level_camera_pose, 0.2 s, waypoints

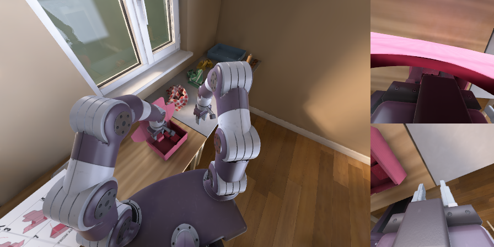R 98 619 474, 0 100 1, 77 -1 63, 40. L -161 623 372, -17 98 12, 64 1 77, 43. Base. Camera 1523, 0 81 59, 100 0 0
R525655368500600501577499563040 L460656343483598512564501577043 B500500500

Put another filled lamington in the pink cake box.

R525655369 L460658343483598512564501577043
